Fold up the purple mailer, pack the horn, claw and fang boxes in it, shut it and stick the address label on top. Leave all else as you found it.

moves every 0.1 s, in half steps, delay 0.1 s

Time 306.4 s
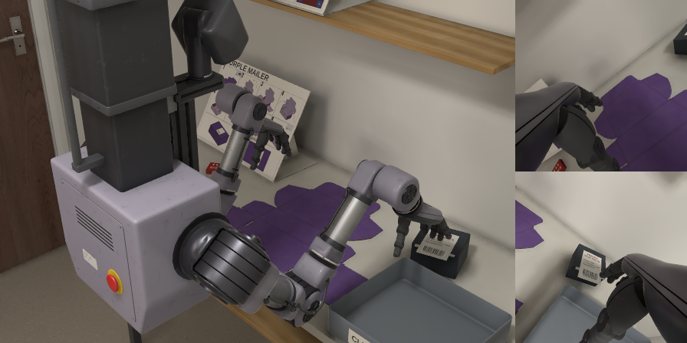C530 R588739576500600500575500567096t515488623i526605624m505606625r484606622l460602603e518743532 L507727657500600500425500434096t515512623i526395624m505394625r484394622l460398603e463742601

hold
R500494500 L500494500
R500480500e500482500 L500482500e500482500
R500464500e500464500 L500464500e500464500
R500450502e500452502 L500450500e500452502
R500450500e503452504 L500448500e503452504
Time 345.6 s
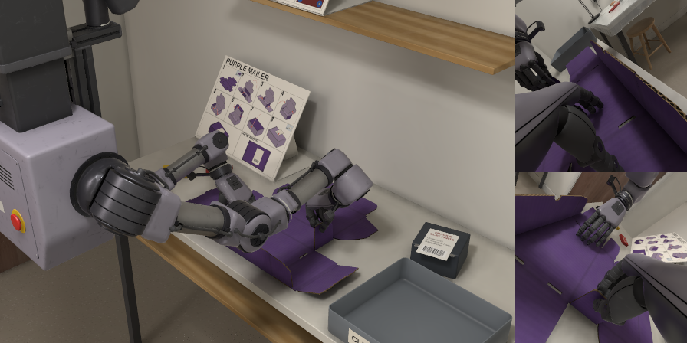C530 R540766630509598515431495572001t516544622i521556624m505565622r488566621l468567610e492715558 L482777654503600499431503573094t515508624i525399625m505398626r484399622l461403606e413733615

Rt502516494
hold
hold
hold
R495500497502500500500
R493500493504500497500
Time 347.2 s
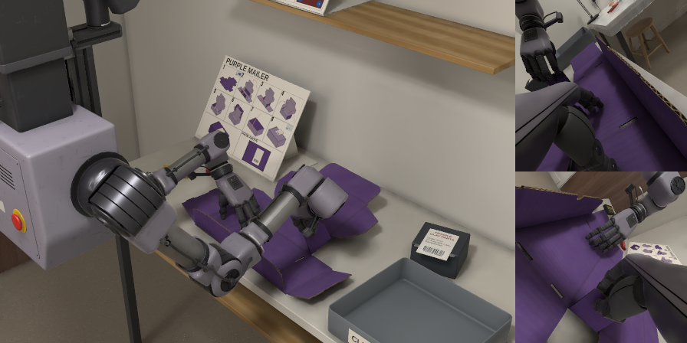C530 R532765623529590532431496572005t515545623i521557624m505573622r487570622l467572610e473737545 L483777654503600499432503574094t513508624i525399625m505397625r484399622l461403606e413733615

R471530479 Lt502492502
R471534479499500504500 Lt502492502m500505501
R474540481t504513495 Lm500506501
R476542482497500505500
R478544484t504512495 Lt502492502
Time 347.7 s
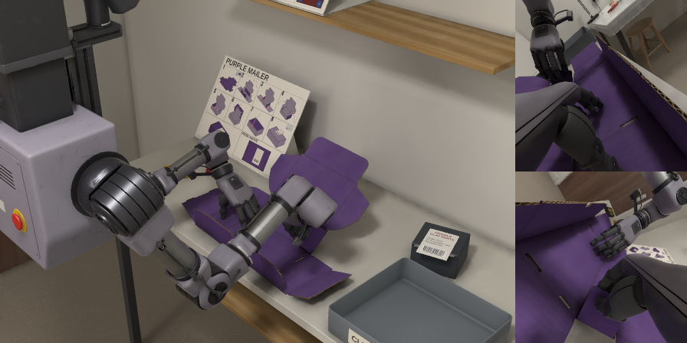C530 R527767621529590534432494573003t514548621i522561625m505573622r487570622l467572610e469740542 L483777654503600499432502573094t514508624i525399625m505397625r484399622l461403606e413733615

R483546487 Lm500506502
R486546491497498505500 Lt503492502
R490544492 Lm500506502
R494544493 Lt503491502
R499542496 Lm500507502
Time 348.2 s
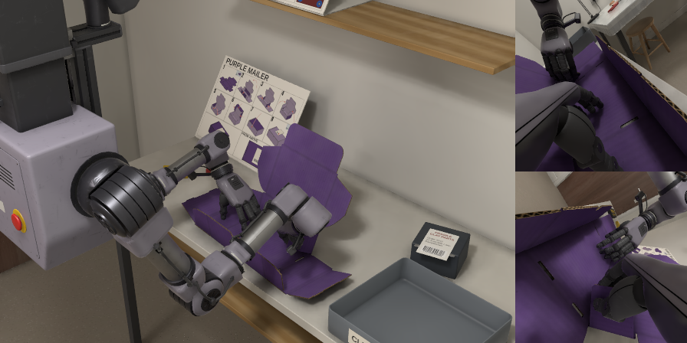C530 R524772619528590534433493574006t516546622i522562625m505573622r487570622l467572610e466742540 L483777654503600499432503573094t514508624i525399625m505398625r484399622l461403606e414733615

R500540498
R500536500498500500500
R500540498 L491524494t502492502m500508501
R500542498
hold
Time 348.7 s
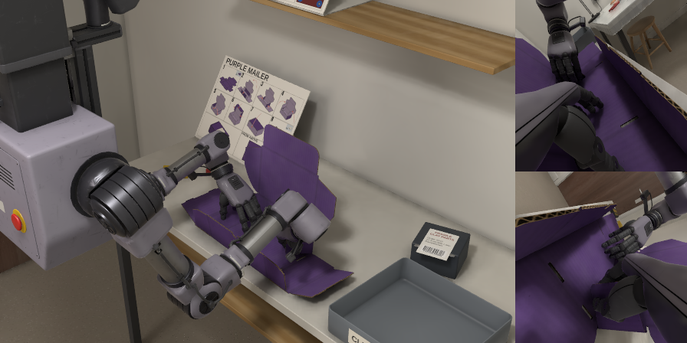C530 R523776619529589535432493573006t517546622i522561625m505573622r487570622l467572609e465743538 L483777654503600500431503573094t515508624i525399625m505398625r484399622l461403606e414732615

R502538500
Lt502490502
Lm500508502
L489520496t502492502i500498500m500506502r500498500l499497498
L487500497t502493502i500497500m500505502
L484474499496498503500t502494502m500505502r500498500
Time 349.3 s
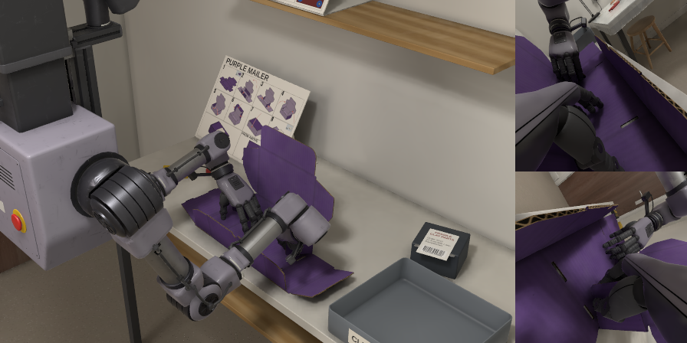C530 R523776619529589536432492573006t517546622i522561625m505573622r487570622l467572609e465744538 L483777654503600500431502573095t515508624i526398625m505398625r484398622l461403606e414732615

L478442504493488497500m500503501
L476416511492474489500t500504499m500496499
L465408507489462484500t498507498m500494498
L455410501483454479500
L443430493481448475500t499504499
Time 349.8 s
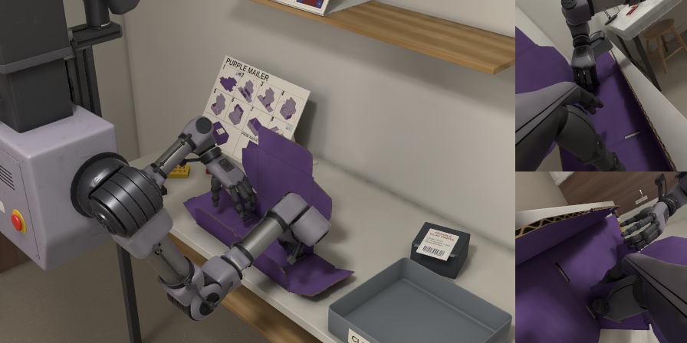C530 R524777619529589536432493573006t516545623i522560624m505573622r487570622l466573609e465743538 L477759655512599494418513556094t516507625i526398626m505398626r484396622l461403606e402739615

L436458485478444474500m500499500
L432480475478444474500
L433492473478444474500
L440498475481450475500
L449498478485458478500
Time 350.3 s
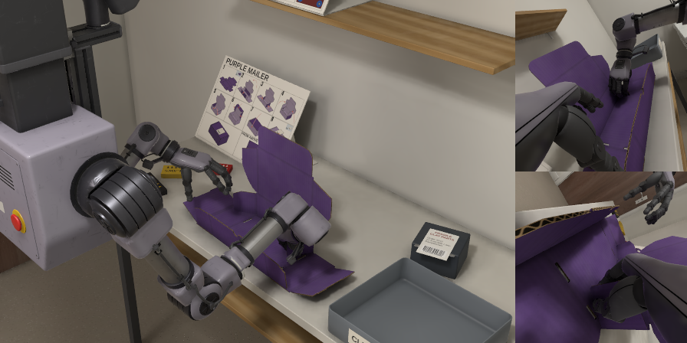C530 R524777619529589536432493573006t516545623i522560624m505573622r487570622l466573609e465743538 L464751651536593489408537513096t515510624i526398626m505396625r484396622l461403606e376750607

L471498488491476487500
hold
hold
hold
hold
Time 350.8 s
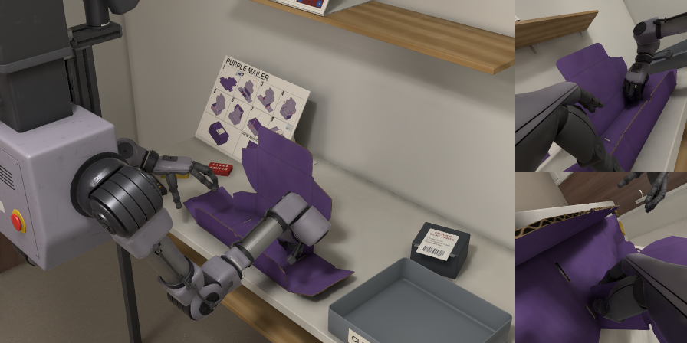C530 R524777619529589536432493573006t516545623i522560624m505573622r487570622l466573609e465743538 L458750648547588491412546492096t515510624i526398626m505396625r484396622l461403606e363752598

hold
L496502501
hold
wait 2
L502522512500508500500t500495501i500501500m500504500r500503500l501504502
L509544523500514500500t500492501i500505500m500507500r501506500l502507503
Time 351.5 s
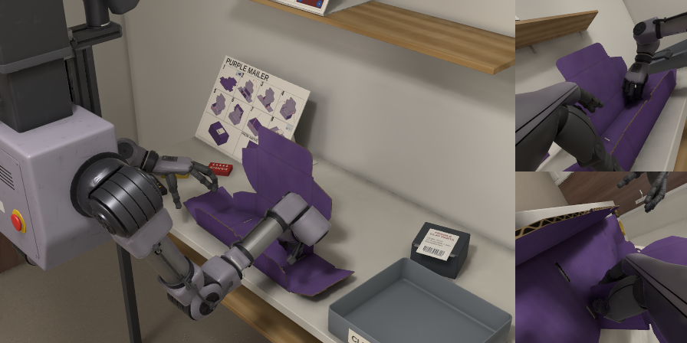C530 R524777619529589536432493573006t516545623i522560624m505573622r487570622l466573609e465743538 L457750648547588491412546492096t515510624i526398626m505396625r484396622l461403606e363752598

L512566520t500490500i499507499m500510500r501509500l502509503
L516580509500504500500t500490499i500505498m500510500r501510500l502510502
L520580510503510495500t500490500i500503498m500510500r501510500
L529560523504520491500t500490500i500504499m500510500r501510500l501504500
L543532532504538489500t500495500i499507500m500505500r501510500l500502500
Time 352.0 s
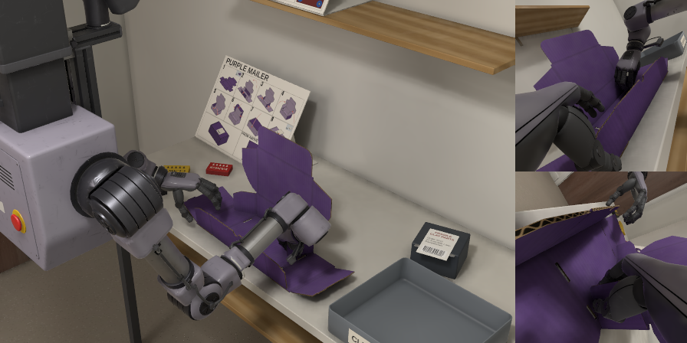C530 R524777619529589536432493573006t516545623i522560624m505573622r487570622l466573609e465743538 L462767651547587487412547500071t515495624i525408625m505410625r485409622l464417610e364751602

L559508531500554490500t500496500i499510500m500505500r500504500
L573496516493560497500t499502500i499505500m500504500r500503500
Rl500498500 L578500494487560507500t499500500i500501500m500501500r500502500l500501500
L579504466482556514500t500489500i500503500m500501500r500504500l501502500
L565506448481548516500t501476497i499510499m500504499
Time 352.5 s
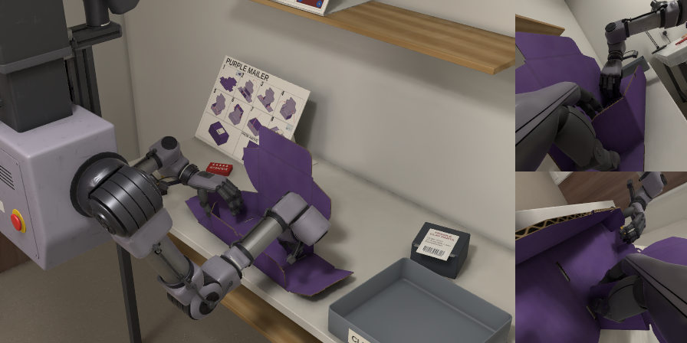C530 R524777619529589536432493573006t516545623i522560624m505573622r487570622l467572609e465743538 L478771655540584464423552536059t515492624i524417625m505418625r486419622l465419610e388741624

L541508432483536516500t500485499i500506500m500502500
L522506428486526513500t499505500i500498500r500498500l500499500
L503508432490518512500t499513501
L495506444492514510500t500513501
L491506465t501508500
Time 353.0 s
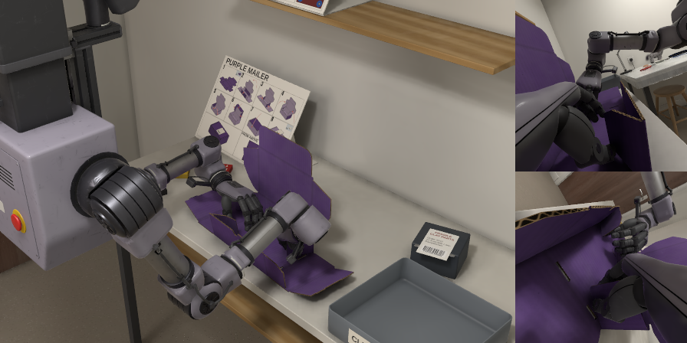C530 R524777619529589536432493573006t516545623i522560624m505573622r487570622l467572609e465743538 L487772639516581444431550552048t514484624i523421625m505420625r486420622l465420610e409731625

L494500491t501505500
L499486515502496498500
L500472533503492495500t501501500
L499458545507490494500t501499500
L498450549509488494500t501498500
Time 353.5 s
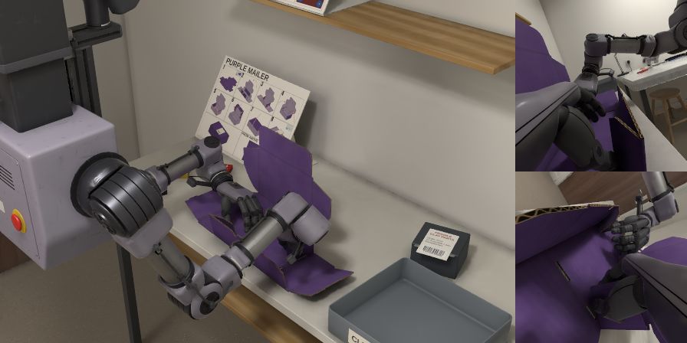C530 R524777619529589536432493573006t516545623i522560624m505573622r487570622l467572609e465743538 L487769638515581443430550552057t515492624i524420625m505420625r486419622l465419610e409732624

L491440547509486494500t501497500
L482434542507484493500t500496500
L481442535507486493500
L484460524505490495500
L490476512
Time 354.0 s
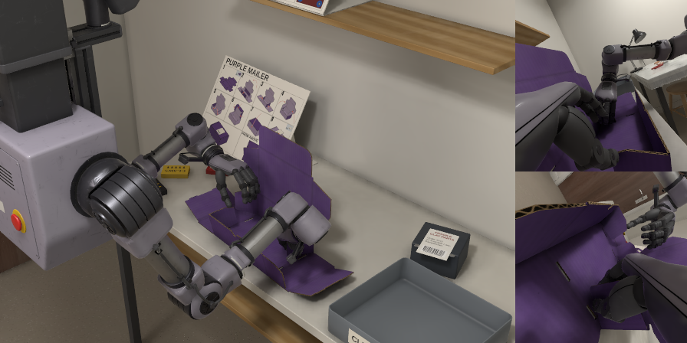C530 R524777619529589536432493573006t516545623i522560624m505573622r487570622l467572609e465743538 L485753650527584453427550547053t515488624i524420625m505420625r486419622l465419610e401734628

L495492503500498500500
hold
hold
hold
hold
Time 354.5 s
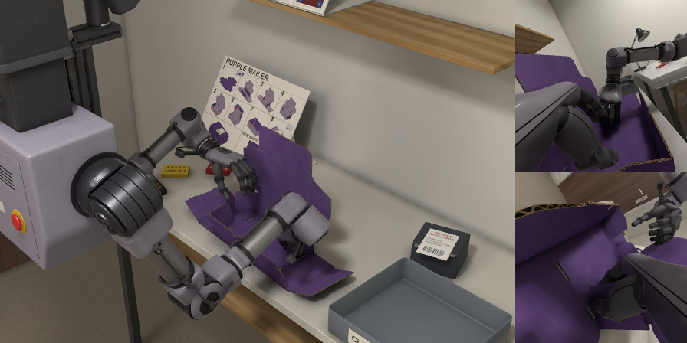C530 R524777619529589536432493573006t516545623i522560624m505573622r487570622l467572609e465743538 L484751651528584453427550546052t515487624i524420625m505420625r486419622l465419610e400734629

L488504521505498495500t500497500i500503500m500503500r500503500l500501500
L477506548510496488500t500495500i500505500m500505500r500505500l501503500
L464506575514494481500t500495500m500505500r500505500
L457508590518492476500t500496500i500504500m500505500r500505500l501503500
L453514601521490473500t500496500i500504500m500505500r500506500l501503500
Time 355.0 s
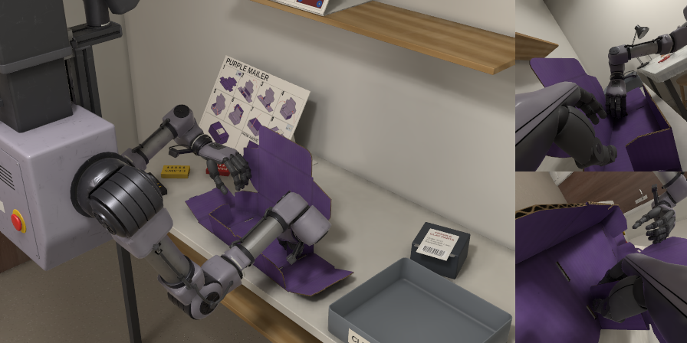C530 R524777619528589536432493573006t516545623i522560624m505573622r487570622l467572609e465743538 L480752663538584461431554548043t515483624i523424625m505425625r487424622l466422610e396733634

L463522599519492474500t500496500i500504500m500505500r501506500
L486544582515494483500t500496500i500504500m500505500r501506500l501503500
L513564554507496493500t500496500i500504500m500505500r501506500l501503500
L528562527t500496500i500504500m500505500r501506500l501503500
L531542512t500496500i500504500m500505500r501506500l501504500
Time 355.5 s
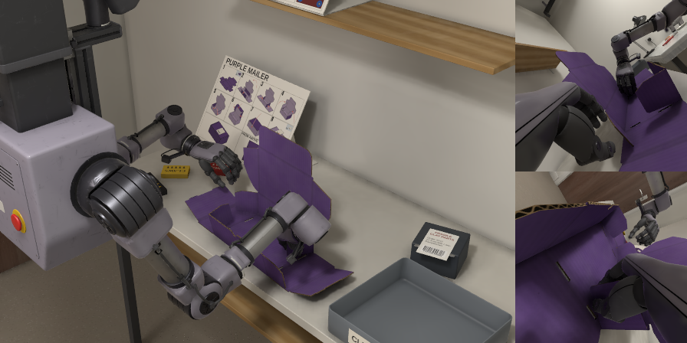C530 R524777619529589536432493573006t516545623i522560624m505573622r487570622l467572609e465743538 L477762684553580473437559551030t515477624i522431625m505433625r488434622l467427610e392724646

L527532505t500496500i500504500m500505500r501506500
L530524486502502502500t500495500i500504500m500505500r501506500l501504500
L529514463504504501500t500495500i500504500m500505500r500505500l501505500
L514508440506510501500t500495500i500504500m500505500l501506500
L497502425510518498500t500495500i500504500l501506499
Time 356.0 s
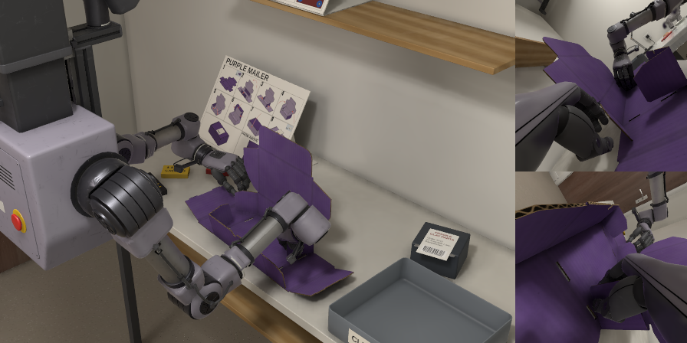C530 R524777619529589536432493573006t516545623i522560624m505573622r487570622l467572609e465743538 L485768680553581474438558553016t515470624i522437625m505441625r488443622l468434610e404715648

L495502415519520492500t500495500i500504500l501507499
L509500413527518484500t500495500i500504500l501506500
L527500421534510477500t500497499i500501500m500501500
L544498434541500471500t501489496i500505498m500502499
L548500454540492474500t502481492i499509496m500504498
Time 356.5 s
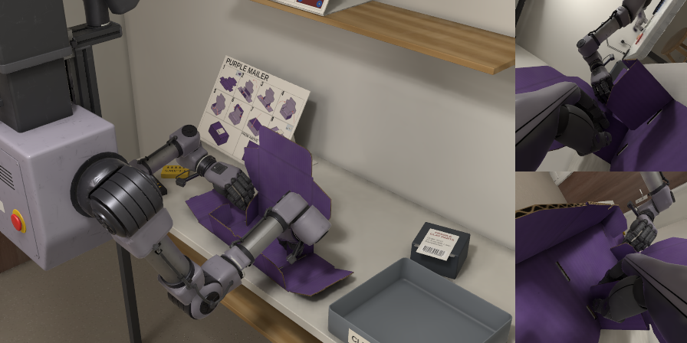C530 R524777619529589536432493573006t516545623i522560624m505573622r487570622l467572609e466743539 L489768661560579485453550573004t516463624i521443625m505445625r489445622l470442610e397734630

L547498470531490480500t502481492i499510496m500505497r500498500
L532498487518492488500t501487495i499507498m500503499
Lt501497499i500503499m500500501
Rl500499500 L487482505496502503500t500507502i500499501m500498501
L471456510486508509500t499509503i500498501m500497501
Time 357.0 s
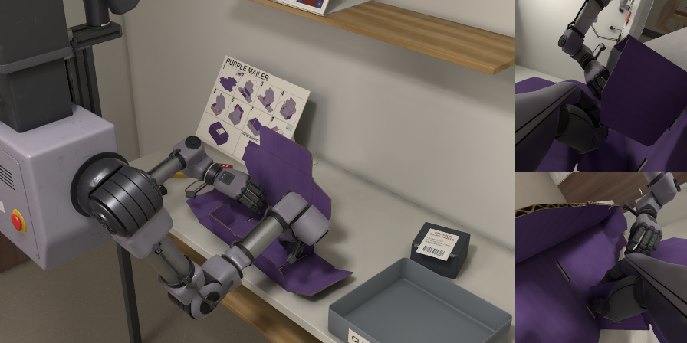C530 R524777619528589535432493573006t516545623i522560624m505573622r487570622l467572609e465743539 L497767656570572503454541579000t516455621i521445624m505447624r488444621l470443609e399740617

L466442515482510512500i500499501
L466444513482510510500m500498501
L477464507487506507500t500501501
L488486502
hold
